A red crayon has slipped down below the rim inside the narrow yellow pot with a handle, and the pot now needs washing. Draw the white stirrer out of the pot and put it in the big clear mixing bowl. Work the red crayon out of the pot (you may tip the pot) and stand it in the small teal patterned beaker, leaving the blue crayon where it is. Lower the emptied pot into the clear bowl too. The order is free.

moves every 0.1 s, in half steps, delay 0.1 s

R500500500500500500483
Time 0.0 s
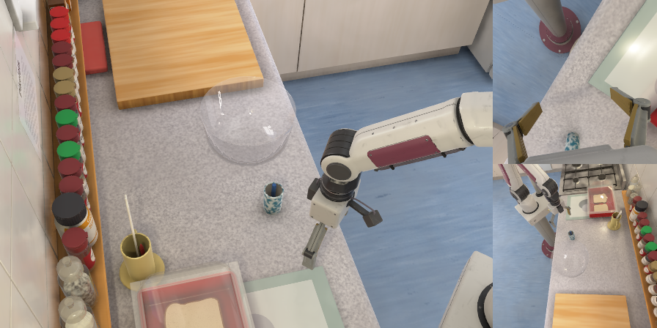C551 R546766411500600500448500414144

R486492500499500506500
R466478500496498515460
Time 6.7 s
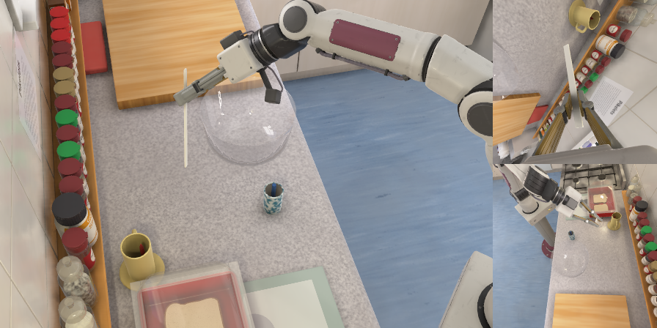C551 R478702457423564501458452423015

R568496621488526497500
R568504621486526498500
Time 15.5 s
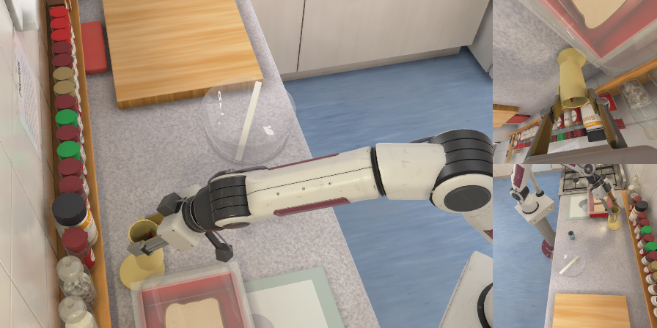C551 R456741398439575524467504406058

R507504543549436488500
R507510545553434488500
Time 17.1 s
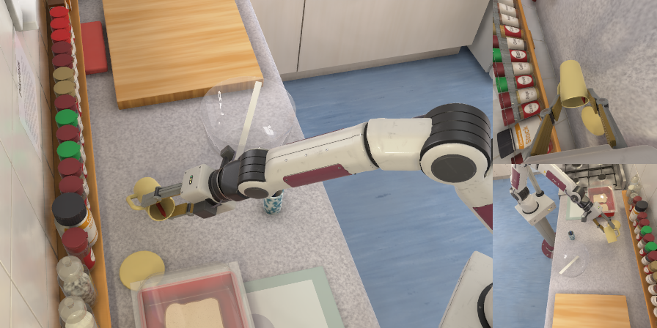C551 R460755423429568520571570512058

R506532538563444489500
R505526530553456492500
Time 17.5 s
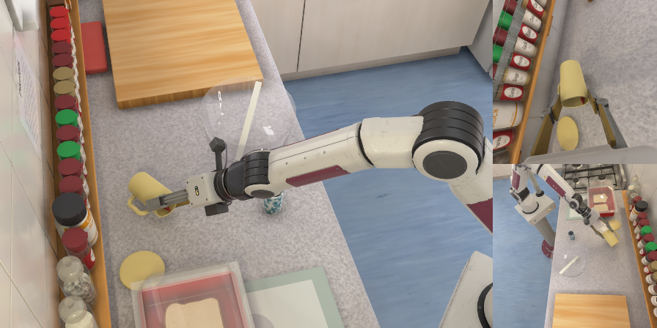C551 R461760429427565521564553556058

R505516511535478508500
R509520505540478518500
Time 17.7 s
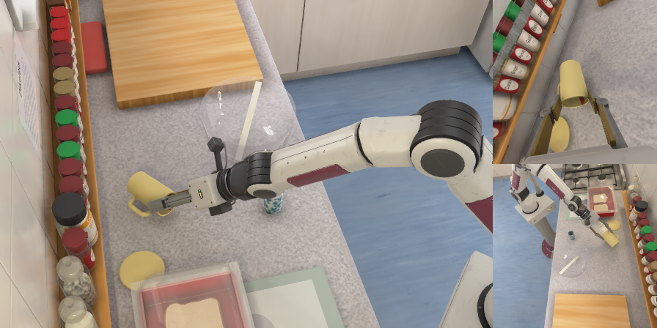C551 R462762430425562521557545568058

R510524501543478527500
R514526496548480535500
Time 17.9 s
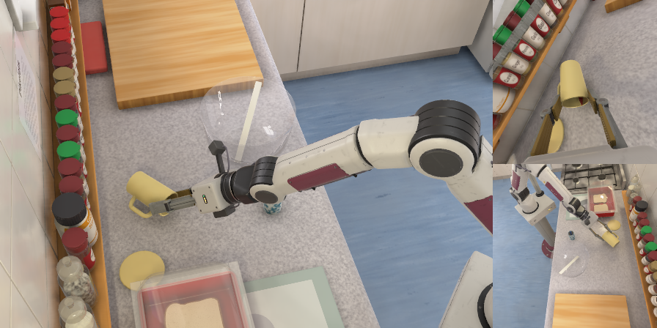C551 R462763431422558523553541574058

R513524494546484535500
R513520492544490533500
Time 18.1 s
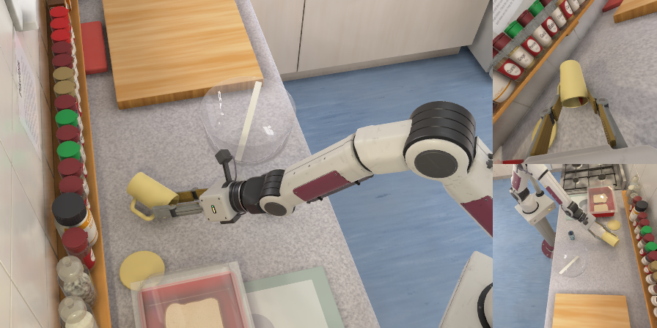C551 R463766430414545525542534584058

R509514495537494528500
R506508495524496517500
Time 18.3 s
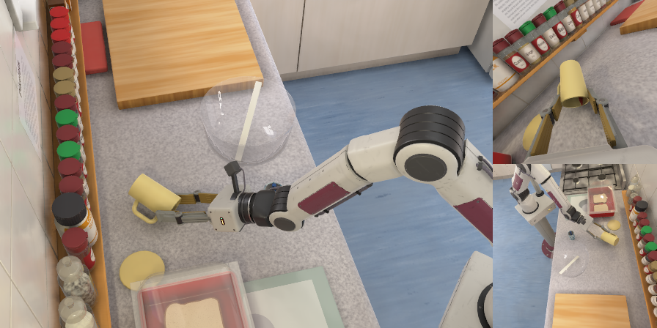C551 R464767430411536527538528588058

hold
hold
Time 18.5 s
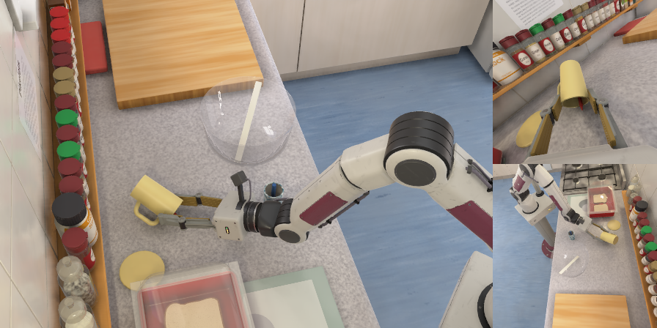C551 R465768430408527528535523591058

hold
hold
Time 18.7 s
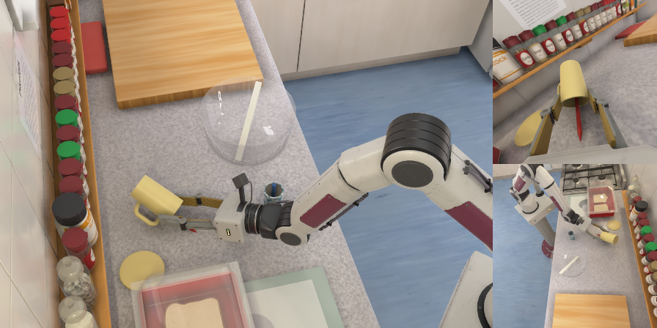C551 R465768429408526528534522591058

hold
R498480500484504498500
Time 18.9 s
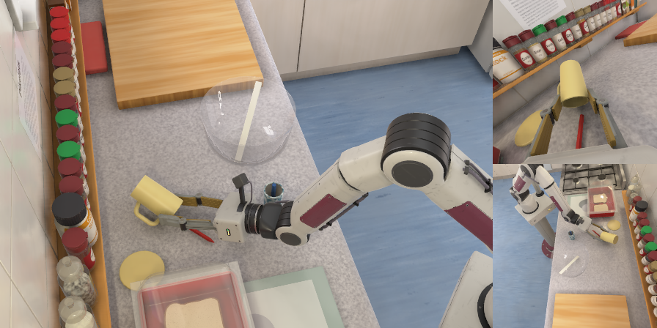C551 R465768429408526528534522591058

R498456502465510494500
R499426506443518494500
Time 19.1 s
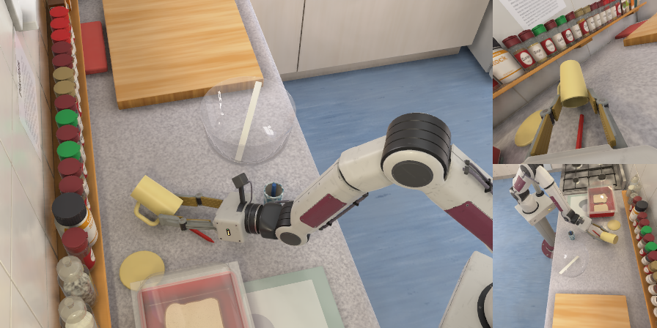C551 R465767430408528528535525590058

R503408512431526494500
R512398519422532501500
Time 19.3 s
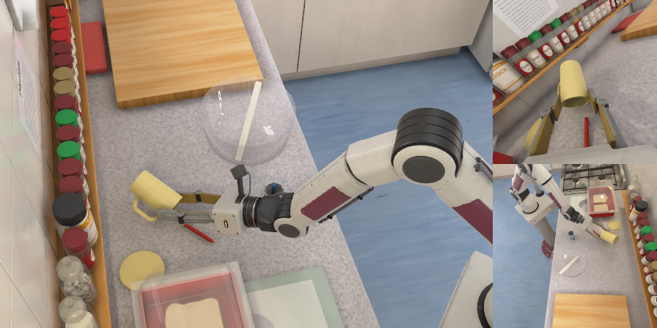C551 R465761430410534528540539583058

R521394524420538505500
R528392531419542511500
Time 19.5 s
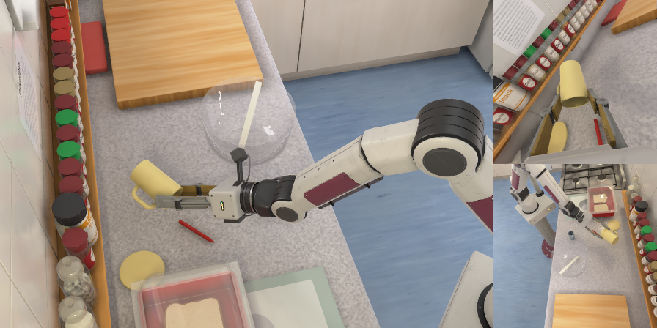C551 R466752432413541528548556568058

R534392534421546517500
R537394540422548521500
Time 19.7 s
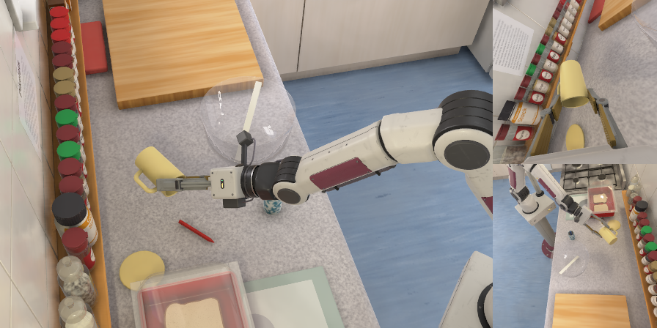C551 R467746433415544528552567553058

R539398540424548523500
R541406544424550521500
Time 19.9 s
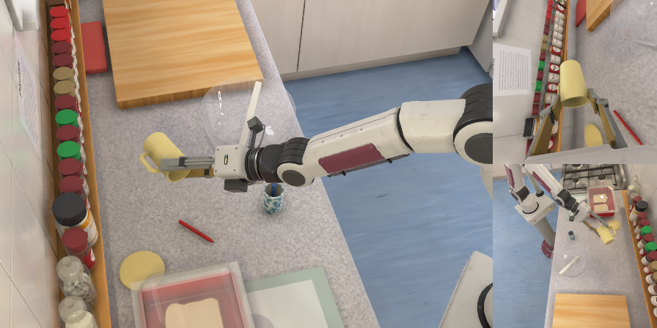C551 R470737436416546530554579529058

R543414545426552520500
R544430547430550518500
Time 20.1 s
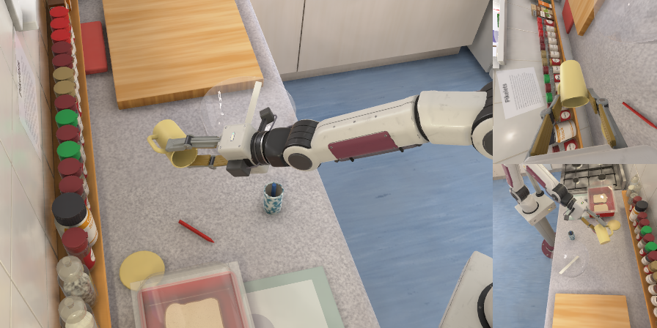C551 R474727441418548531550587497058

R544444549436548517500
R546456551439548515500
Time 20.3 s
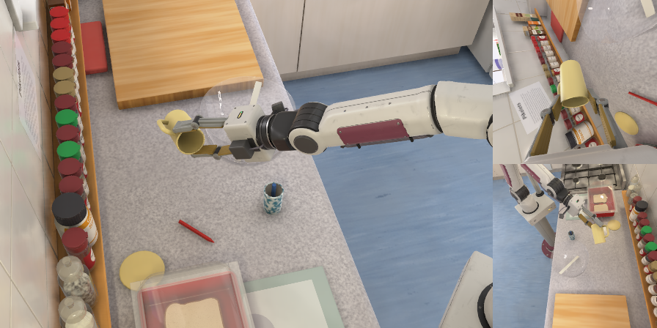C551 R478721445420551533543586472058

R550464553441550515500
R555472556441554515500
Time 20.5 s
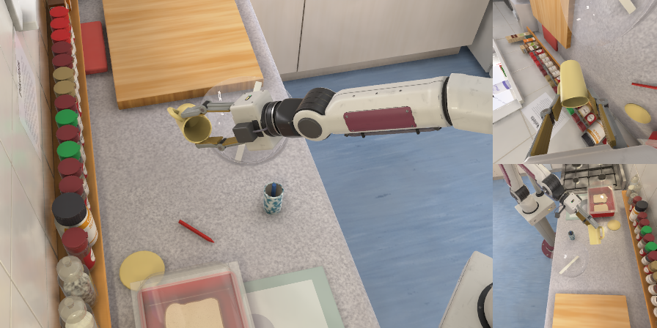C551 R481719447422552534537583457058

R560480564439558515500
R566486571435564515500
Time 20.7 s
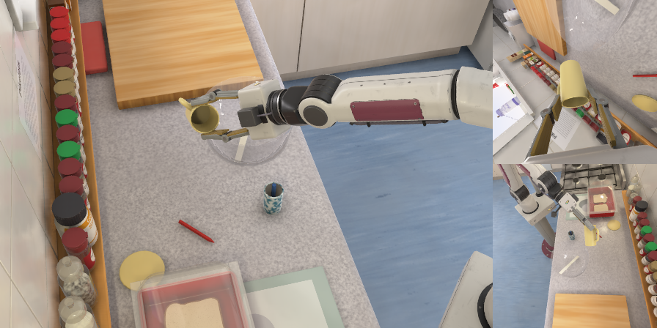C551 R486716453426556537523573435058

R569494573435566515500
R573504574437568513500
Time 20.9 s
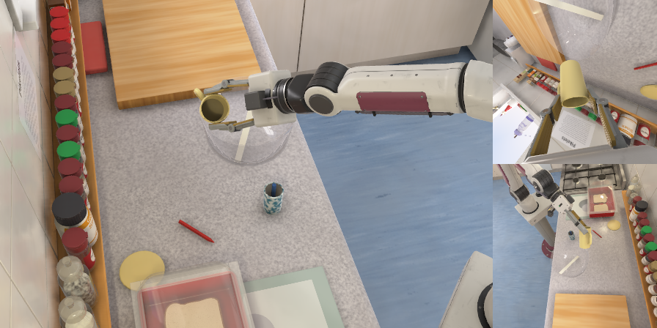C551 R490715457429559539511563423058

R573510576441570513500
R573514576443572512500
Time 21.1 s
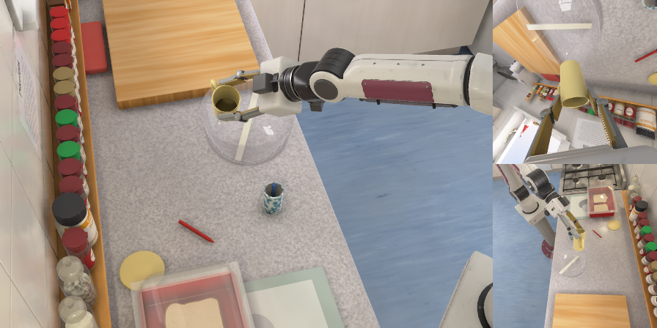C551 R497715465436565540489544411058

R573518576445574514500
R573530574447574514500
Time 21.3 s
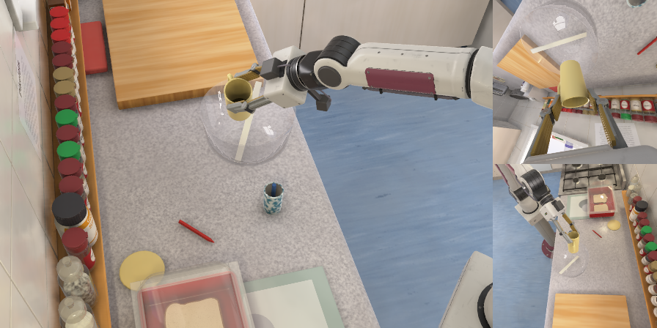C551 R502716469440568542474532409058

R566556567453570513500
R556586554463560510500
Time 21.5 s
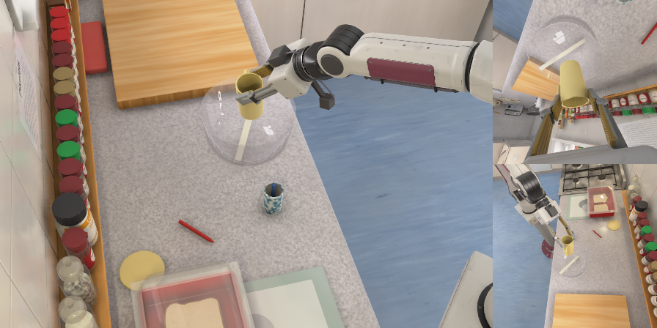C551 R509718477448574543449513415058

R538612534477540507500
R520620516
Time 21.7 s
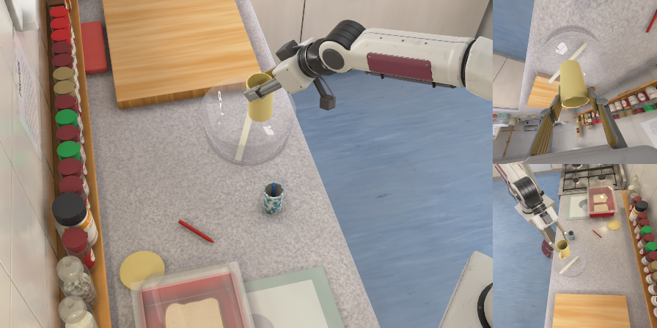C551 R513723481452576543438505422058

R505612506
R496598502
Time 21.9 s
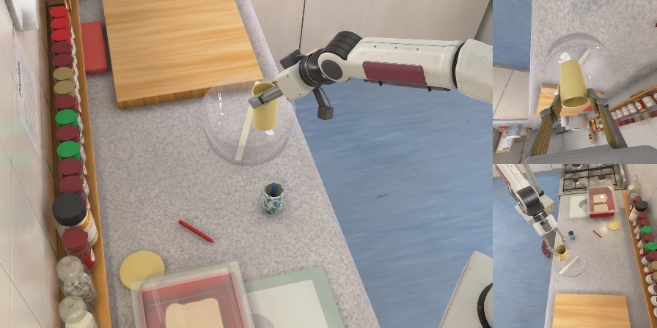C551 R515733483454578543432500427058

R486582504500500500500
R482568504
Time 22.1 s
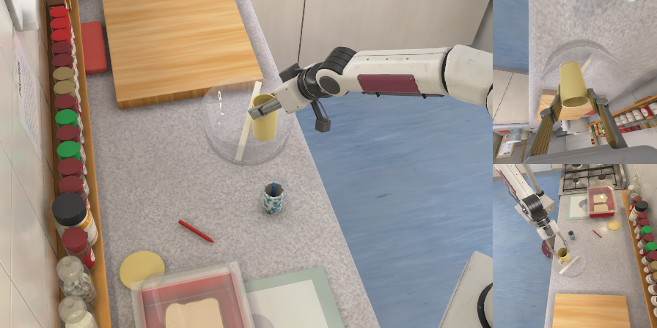C551 R515744483455578544431500428058

R484552504
R490536503500500500518
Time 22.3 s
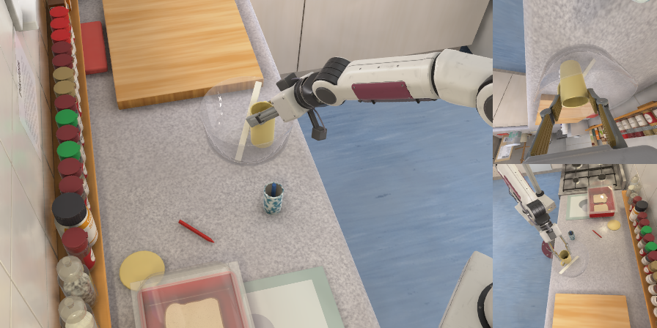C551 R513749484455578543431500428058

R496520500
R498510500
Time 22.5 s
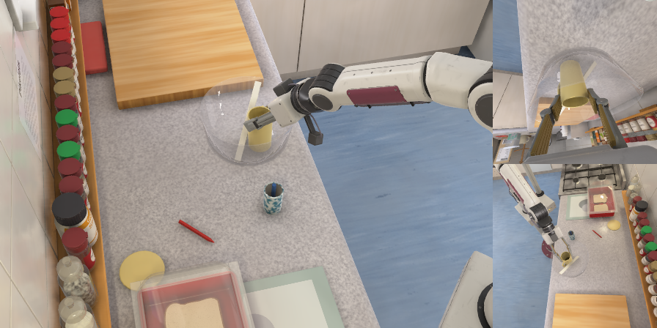C551 R513752484455578543431500428058

hold
hold
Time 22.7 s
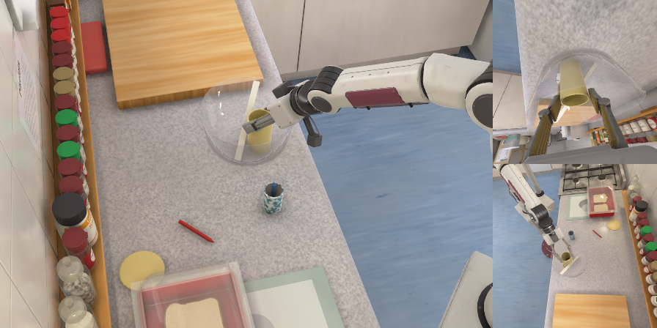C551 R512753484455578544431500428074

hold
hold
hold
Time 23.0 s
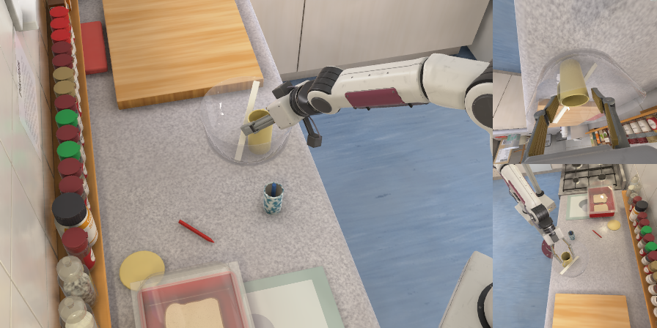C551 R513753484455578543431500428076

R508472495
R513444487
R515408474
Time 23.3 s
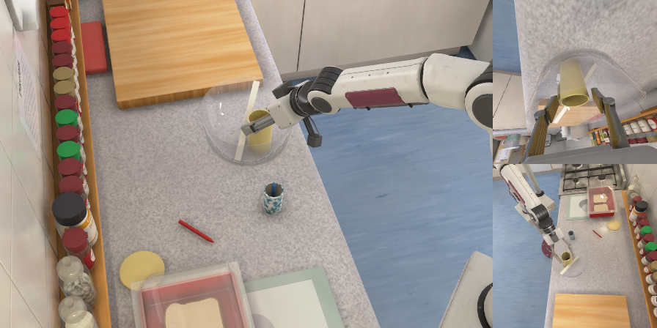C551 R513753484455578543431500428076

R510394461500498500500
R493392436498494500500
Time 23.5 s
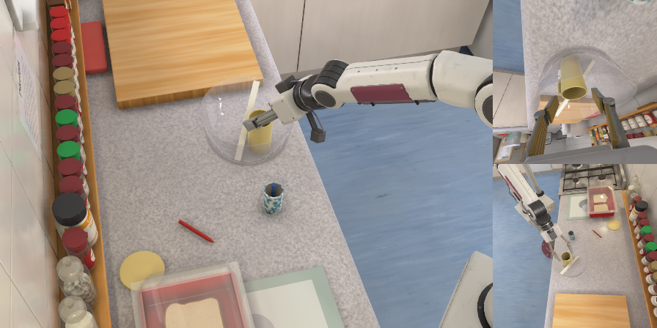C551 R514746482455578544431500428076

R472404415496492502500
R454420395494488503500
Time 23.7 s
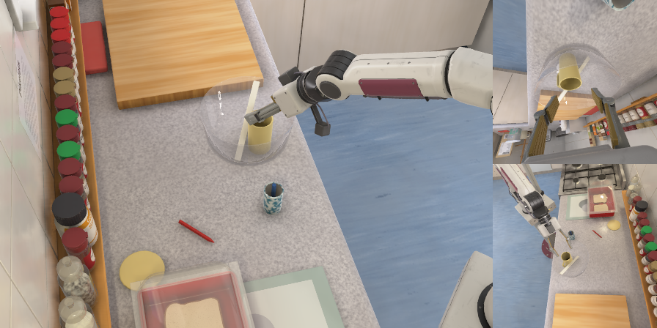C551 R514737478454578543432500427076

R445436385492488501495
R438462380490488497500
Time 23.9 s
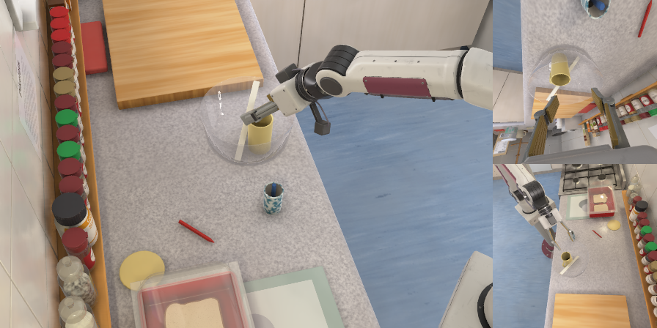C551 R510728468452578540434498424076

R436488376487488493488
R438526378485488488500
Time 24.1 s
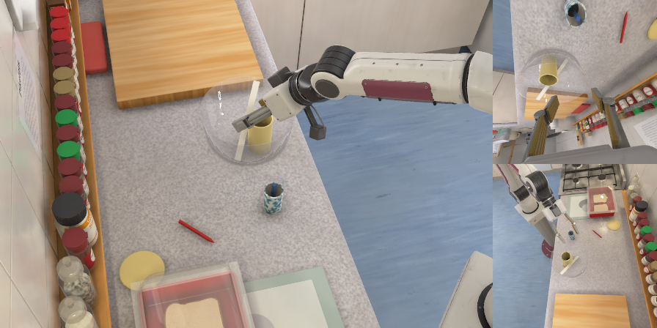C551 R506725460451579537436497423076

R442556382482488482479
R447580391481490478500
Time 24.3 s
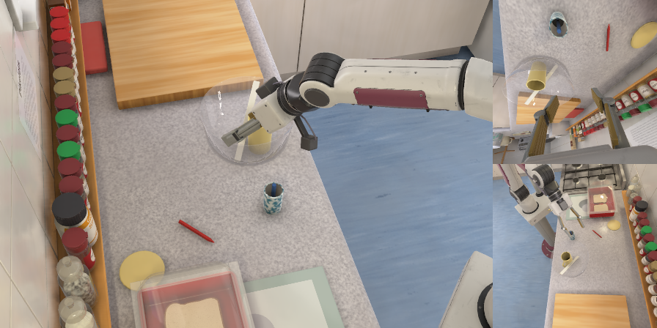C551 R501726450452582533439496421076

R450596399483492476470
R455606408485494474500
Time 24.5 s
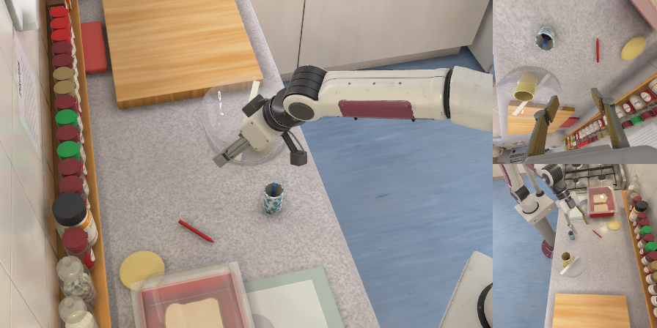C551 R497732441457586527441495420069

R458612414485496474491
R463612422487496473500
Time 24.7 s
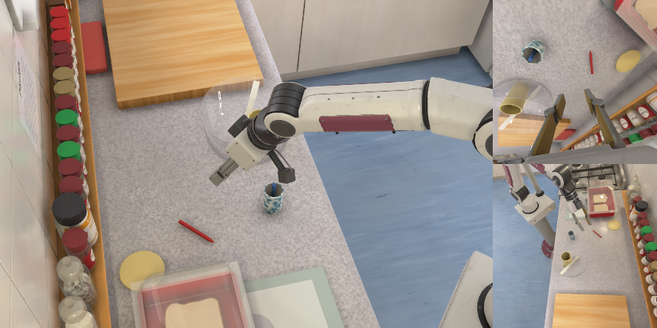C551 R492742431464591522442497419042

R466608427487496477496
R469594437490496481500
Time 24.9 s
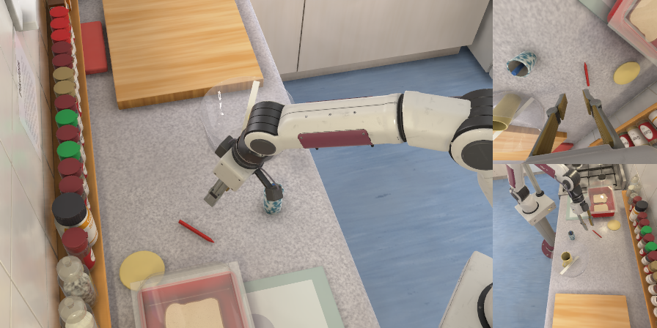C551 R489752424472594518443498418036

R474576449492498485500
R484548466
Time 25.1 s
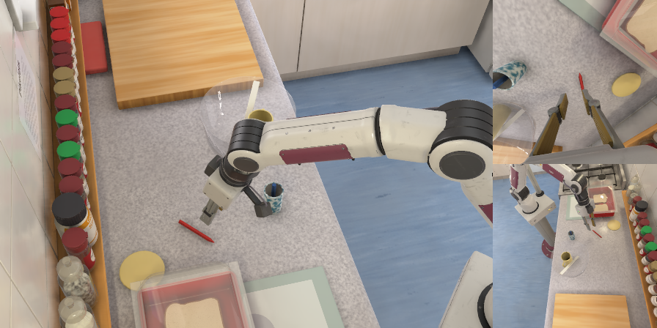C551 R486760419477596515443499418035

hold
R499508494500500498500
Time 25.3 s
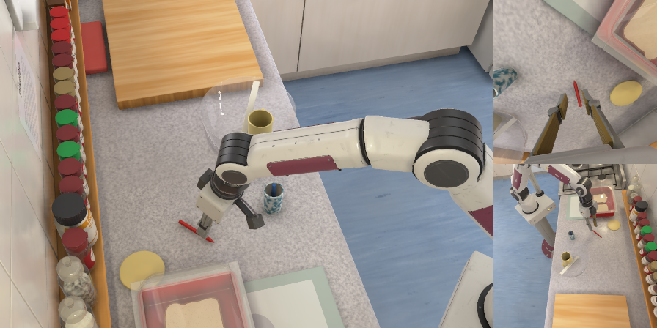C551 R485763417479597514443500418035

hold
hold
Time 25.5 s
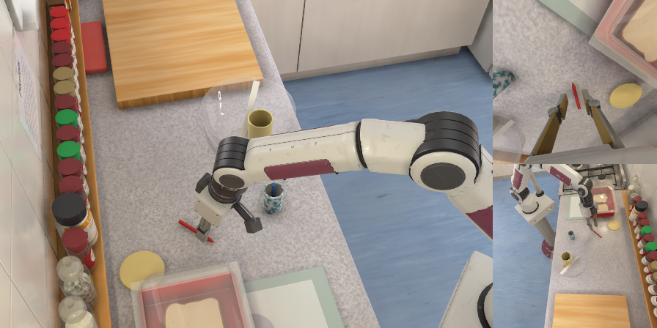C551 R485764416480597514443500418035

hold
R496522504500500500492
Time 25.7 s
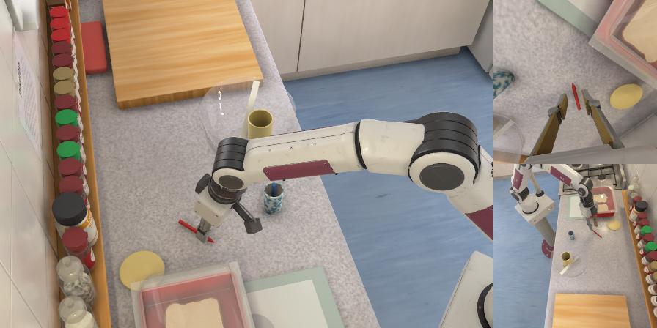C551 R485764416480597514443500418035

R493542507500498500488
R493554509
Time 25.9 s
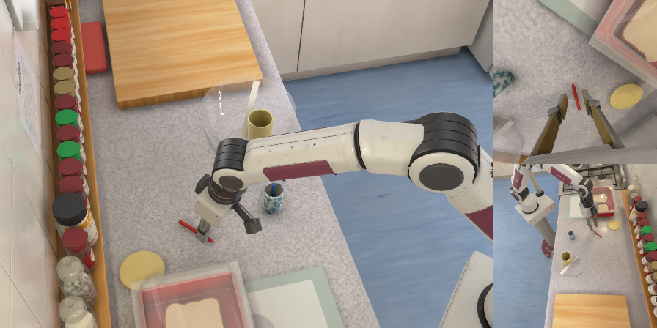C551 R484767416480597514444500417033

R493546507500500500488
R494534505
